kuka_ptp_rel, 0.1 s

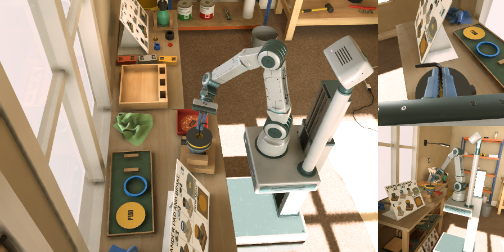R joints 28 10 -3 132 62 74 -141, 422 2 234, 28 82 -50, 95 -33 1, 5. Torso joints 480. Base. Camera 578 1077 1530, -6 -64 -77, -100 7 2

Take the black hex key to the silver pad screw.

PTP_REL {A1 -0.01, A2 0.12, A3 0.02, A4 0.06, A5 0.07, A6 -0.10, A7 -0.16}
GRIP(0.0)
